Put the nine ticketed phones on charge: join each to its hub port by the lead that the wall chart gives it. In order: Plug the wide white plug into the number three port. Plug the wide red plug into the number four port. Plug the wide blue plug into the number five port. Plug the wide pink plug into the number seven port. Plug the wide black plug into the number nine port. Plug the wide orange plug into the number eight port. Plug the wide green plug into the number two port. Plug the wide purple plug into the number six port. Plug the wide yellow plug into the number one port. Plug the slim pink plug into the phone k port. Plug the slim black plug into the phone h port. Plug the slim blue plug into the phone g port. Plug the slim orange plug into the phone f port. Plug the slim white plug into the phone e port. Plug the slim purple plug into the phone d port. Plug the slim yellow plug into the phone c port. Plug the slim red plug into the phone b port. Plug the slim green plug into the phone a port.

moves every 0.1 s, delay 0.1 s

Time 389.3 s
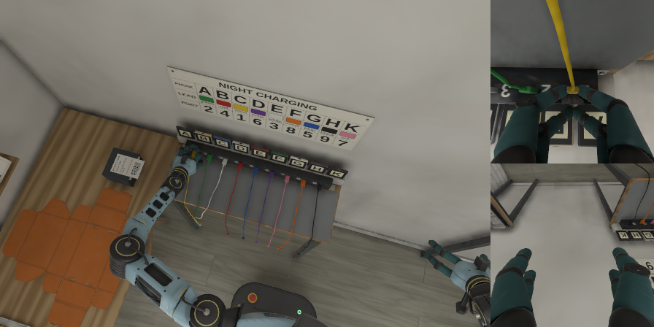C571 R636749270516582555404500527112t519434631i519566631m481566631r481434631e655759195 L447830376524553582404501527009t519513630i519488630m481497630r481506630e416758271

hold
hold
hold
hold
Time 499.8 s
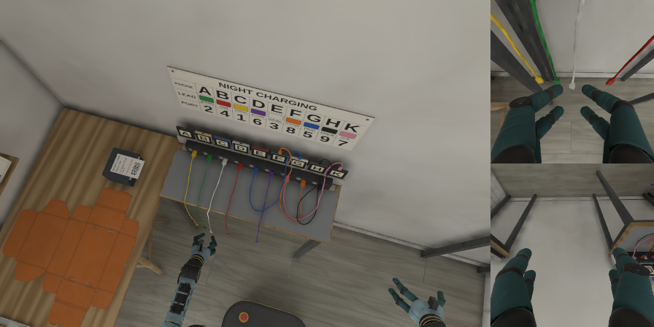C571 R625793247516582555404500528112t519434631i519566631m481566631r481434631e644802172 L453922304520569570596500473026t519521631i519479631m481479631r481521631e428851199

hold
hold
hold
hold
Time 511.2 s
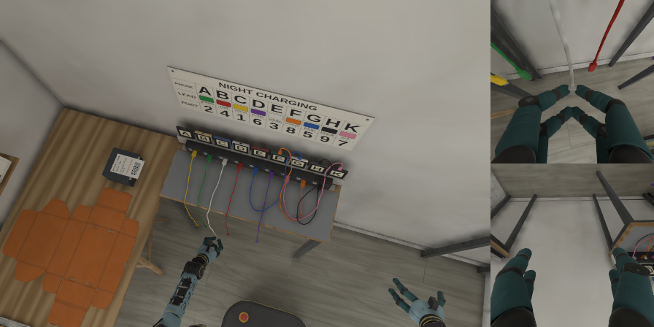C571 R625793247516582555404500528112t519434631i519566631m481566631r481434631e644802172 L462932301531575559589499455005t519511630i519490630m481495630r481505630e426851207

L523479471485503510500
L528473474484508510500
L531468475484511510500
L530459477484512509500
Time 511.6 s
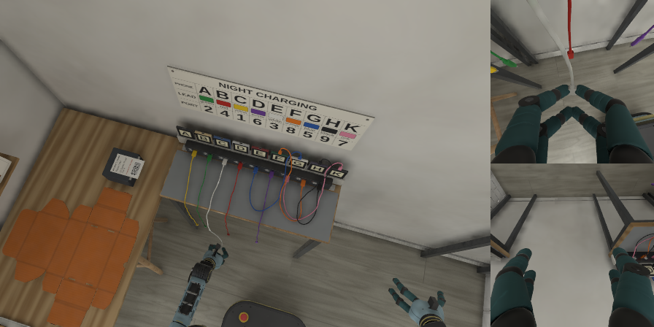C571 R625793247516582555404500528112t519434631i519566631m481566631r481434631e644802172 L468926291524587544587501452005t519511630i519490630m481495630r481505630e432853198

L528450479485512509500
L525441482486511509500
L523435484486510509500e495501528
L519431487488508509500
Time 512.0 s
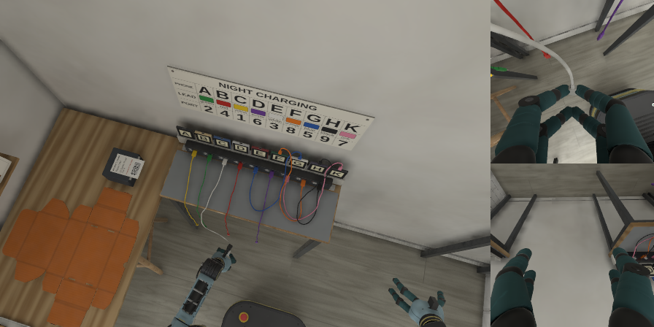C571 R625793247516582555404500528112t519434631i519566631m481566631r481434631e644802172 L476913284519594528581501442005t519511630i519490630m481495630r481505630e431853200

L515429490490507507500
L511427494493505505500
L508426497e501500539
L505426500498502501500e491492546
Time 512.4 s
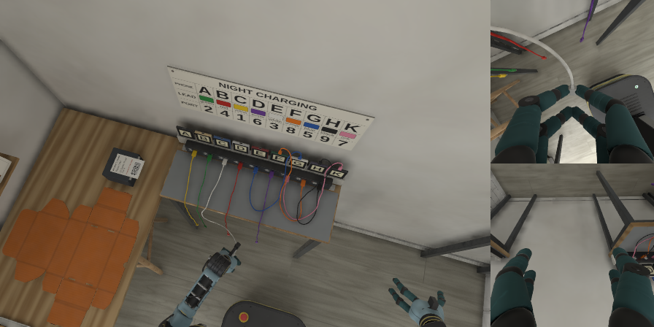C571 R625793247516582555404500528112t519434631i519566631m481566631r481434631e644802172 L481888280513598516576500435005t519511630i519490630m481495630r481505630e431854209

L503426502500501500500e482483553
L502427505501500499500e477475557
L502427506503499498500t500479489i500535476e479470558
L503429510505497496500e483467555
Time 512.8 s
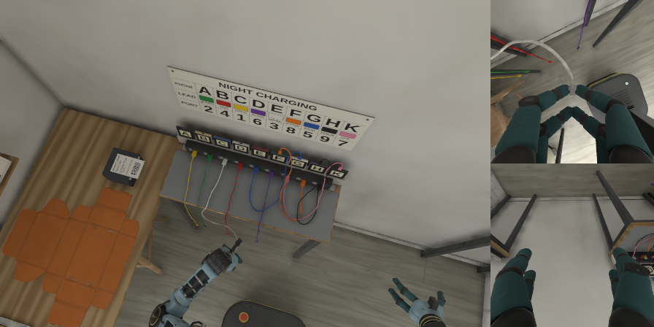C571 R625793247516582555404500528112t519434631i519566631m481566631r481434631e644802172 L482865280513598516576500435005t519511630i519490630m481495630r481505630e427850224

L505430515508495494500e487465551
L507432522511492492500e487461547
L509433527514490490500e485456542
L511435531516488489500e484452538
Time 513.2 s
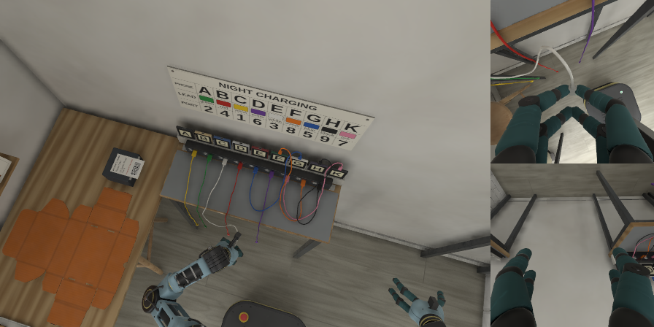C571 R625793247516582555404500528112t519434631i519566631m481566631r481434631e644802172 L484843286518595525579502439005t519511630i519490630m481495630r481505630e422840241

L512436533518487488500e484450532
L513439536519487487500e486450527
L513443539520487487500e489453522
L514449545520487488500e498465521
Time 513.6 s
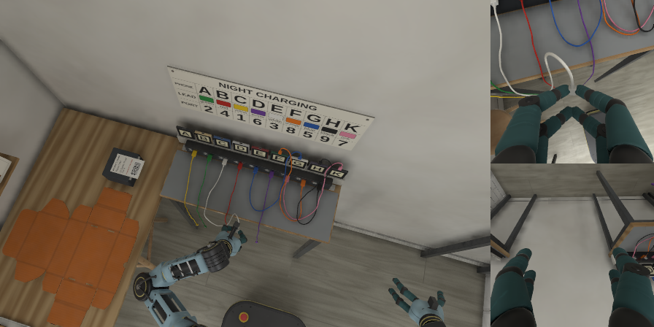C571 R625793247516582555404500528112t519434631i519566631m481566631r481434631e644802172 L488824297523586545587502451005t519511630i519490630m481495630r481505630e418825252

L515456550521488488500
L517462555522489489500
L519466558522490490500
L519471560521490491500
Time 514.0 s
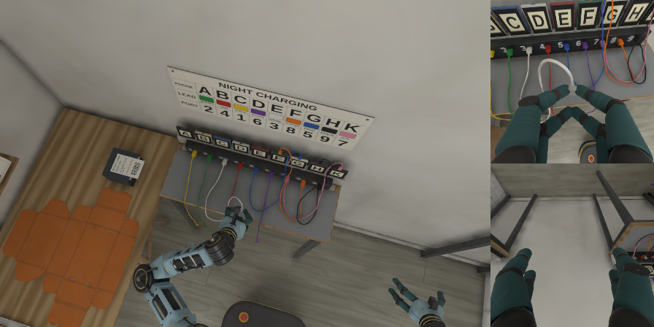C571 R625793247516582555404500528112t519434631i519566631m481566631r481434631e644802172 L493811313525572565593501463005t519511630i519490630m481495630r481505630e419817259

L519475562518491493500
L519481564514493495500
L519486565
L519491566505498498500
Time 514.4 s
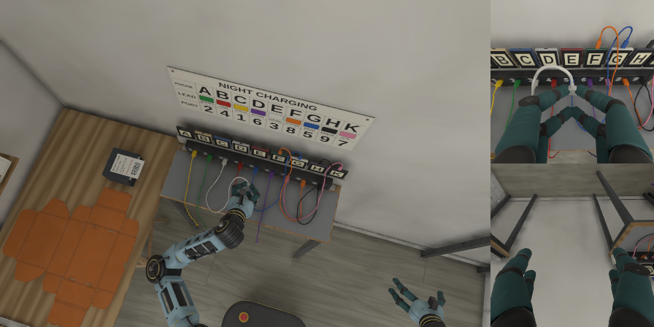C571 R625793247516582555404500528112t519434631i519566631m481566631r481434631e644802172 L499803333523558578596500471005t519511630i519490630m481495630r481505630e429817265

L519495565502499499500
L518498562500499500500
L516500558498499501500
L514501550498499501500
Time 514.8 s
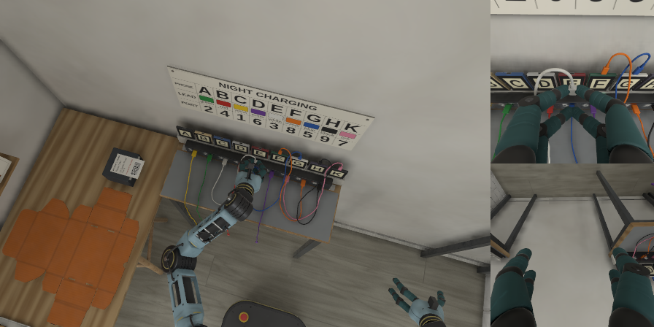C571 R625793247516582555404500528112t519434631i519566631m481566631r481434631e644802172 L505802354523558578596500472005t519511630i519490630m481495630r481505630e441815272

L511502541498500501500
L508502530
L504500521500500500500
L502498513
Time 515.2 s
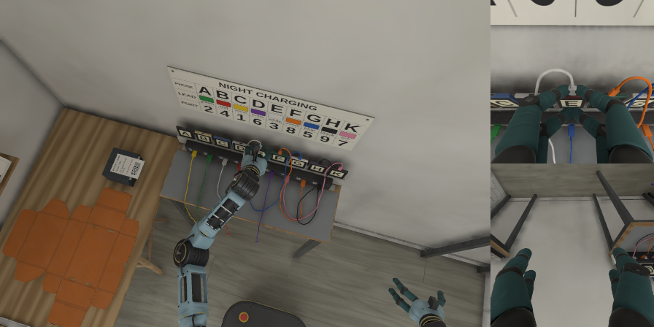C571 R625793247516582555404500528112t519434631i519566631m481566631r481434631e644802172 L509804366522562576596500472005t519511630i519490630m481495630r481505630e452810276

L500498506
hold
hold
hold
hold
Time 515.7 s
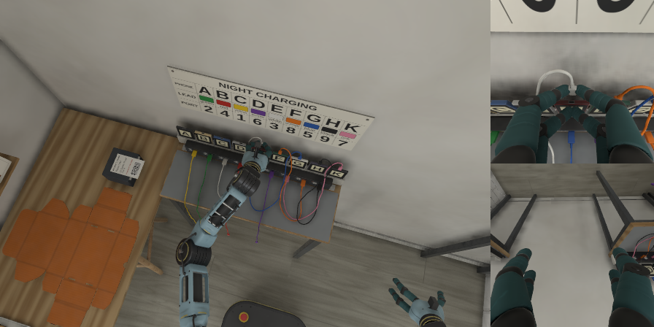C571 R625793247516582555404500528112t519434631i519566631m481566631r481434631e644802172 L510804369522561576596500472005t519511630i519490630m481495630r481505630e454809277

hold
hold
L498499499
hold
L498499499
hold
Li500535474
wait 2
L498500498500499501500
L498502497
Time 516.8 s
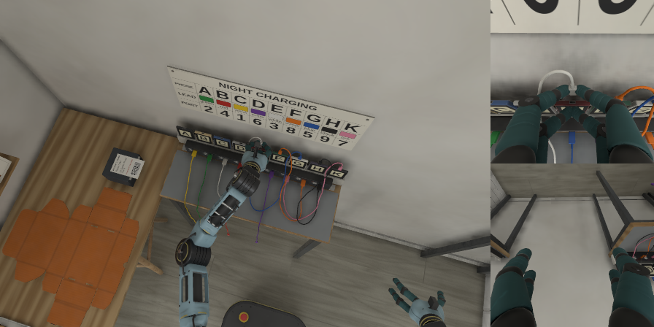C571 R625793247516582555404500528112t519434631i519566631m481566631r481434631e644802172 L509804369522561576596500472005t519511630i519490630m481495630r481505630e454809277

L498505495500498502500
L498507494500498502500
L498508495500498502500
L499508497
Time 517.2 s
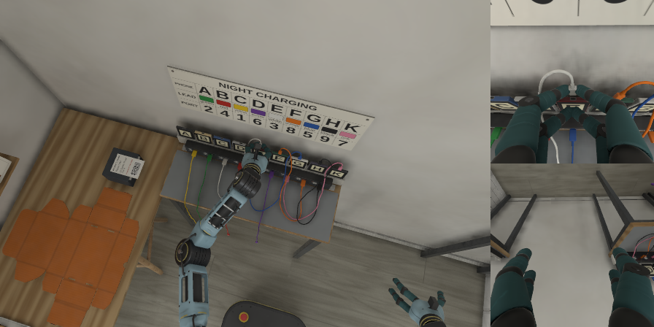C571 R625793247516582555404500528112t519434631i519566631m481566631r481434631e644802172 L509805367519561577597502474005t519511630i519490630m481495630r481505630e453810277

L499507498
L499507499
L499506500
L499506500
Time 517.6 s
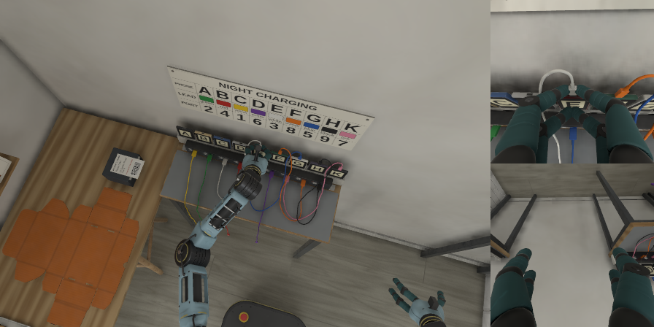C571 R625793247516582555404500528112t519434631i519566631m481566631r481434631e644802172 L509808367518562577597503475005t519511630i519490630m481495630r481505630e453811276

L500506500
L500507501e499500500
L500508501
hold
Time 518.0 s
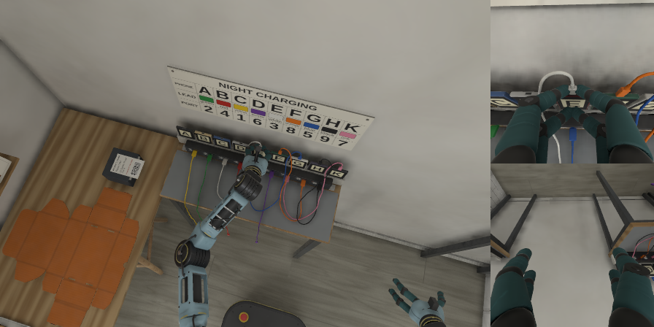C571 R625793247516582555404500528112t519434631i519566631m481566631r481434631e644802172 L509808367518561577597503475005t519511630i519490630m481495630r481505630e453812276

L499508501
L499508502
L499509502
L500509502
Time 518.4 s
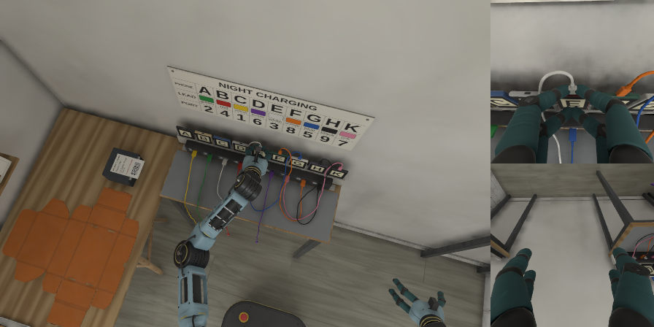C571 R625793247516582555404500528112t519434631i519566631m481566631r481434631e644802172 L509809367518560578597503475005t519511630i519490630m481495630r481505630e452812276

L500509502
hold
hold
L499509502
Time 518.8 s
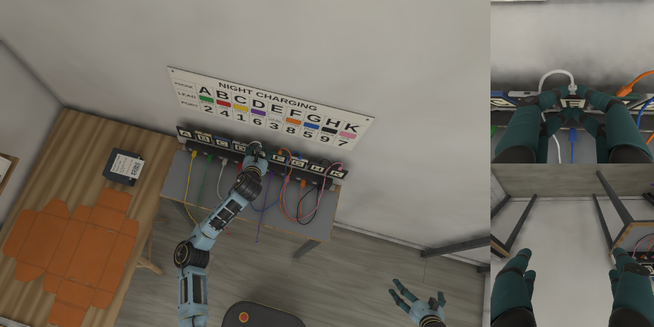C571 R625793247516582555404500528112t519434631i519566631m481566631r481434631e644802172 L509809367518560578597503475005t519511630i519490630m481495630r481505630e452812276

L499510502
hold
L500509502
hold
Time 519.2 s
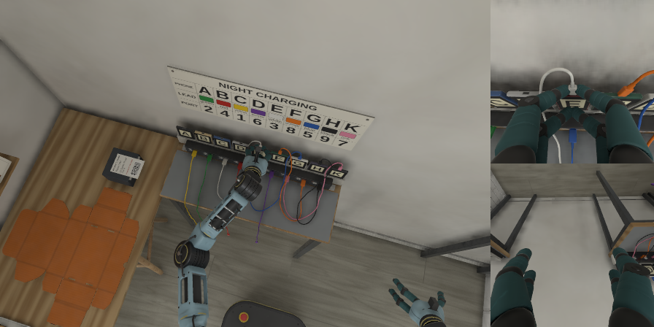C571 R625793247516582555404500528112t519434631i519566631m481566631r481434631e644802172 L509810368518560578597503475005t519511630i519490630m481495630r481505630e452812276

L500509501
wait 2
L499507501
L499505500
L499503499
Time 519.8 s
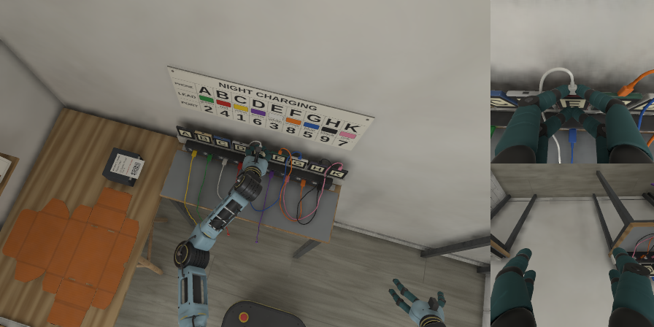C571 R625793247516582555404500528112t519434631i519566631m481566631r481434631e644802172 L509810367518560578597503475005t519511630i519490630m481495630r481505630e452812276

L499501499
Lt499480490i501535475
Lt499484493i501528483m500524484r500476484
Lt500494498i500510496m500509496r500491496
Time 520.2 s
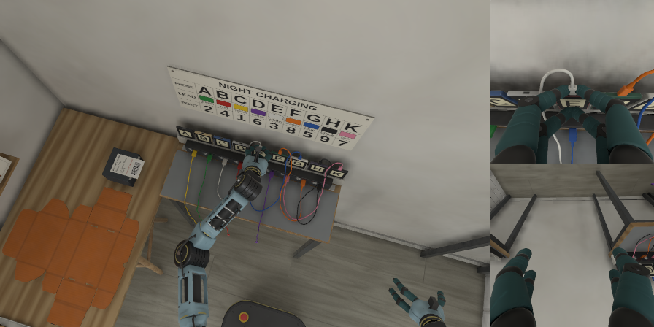C571 R625793247516582555404500528112t519434631i519566631m481566631r481434631e644802172 L509810367518561577597503475005t519511630i519490630m481495630r481505630e452812276

Lt500501500i500499500m500499500r500501500
Lt500503500i500497500m500497500r500503500
Lt500505500i500496500m500495500r500505500
Lt500510500i500491500m500488500r500512500
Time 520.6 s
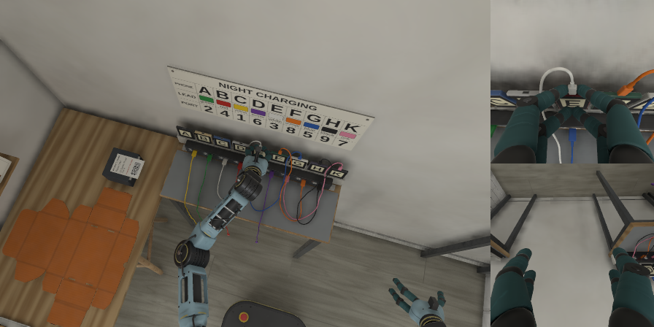C571 R625793247516582555404500528112t519434631i519566631m481566631r481434631e644802172 L509810367518561577597503475011t519514630i519487631m481492630r481507630e452812276

L499499499t500509501i500491500m500488501r500512501
Lt500504501i500494501m500490501r500510501
hold
Lm500497500r500503500
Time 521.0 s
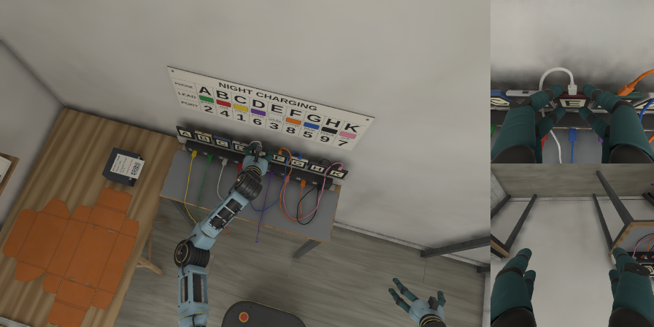C571 R625793247516582555404500528112t519434631i519566631m481566631r481434631e644802172 L509810367518562577597503475027t519522631i519479631m481481631r481519631e452812276

hold
Lm500499500r500501500
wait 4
L498499495
L496498491
L494497481
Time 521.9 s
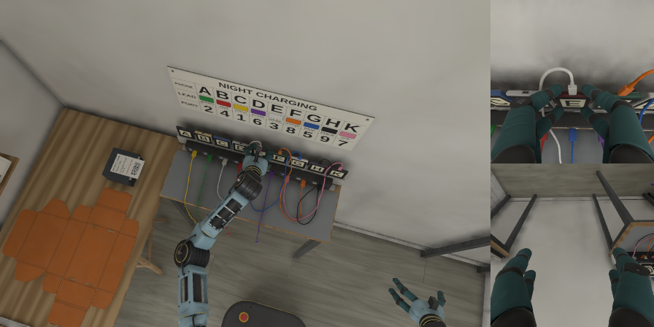C571 R625793247516582555404500528112t519434631i519566631m481566631r481434631e644802172 L509810367518562577597503475026t519521631i519479632m481479631r481521631e452812276

L491495472
L488493460
L486491451498500500500e473507490
L486490444495500501500e475504491
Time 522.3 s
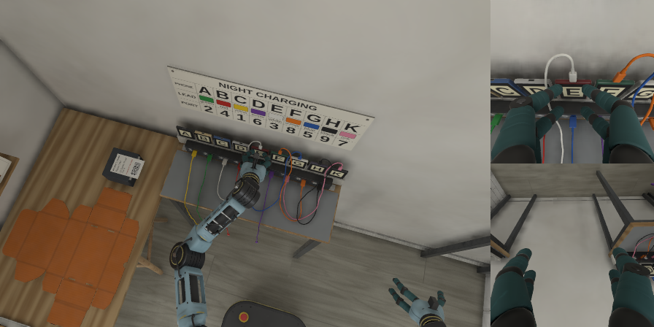C571 R625793247516582555404500528112t519434631i519566631m481566631r481434631e644802172 L507809360518561577597503475026t519521631i519479632m481479631r481521631e447815274

L488490440491500502500e481499494
L492491438486500503500e492495499
L496492438481501504500e500489504
L498492439477501505500e503479508
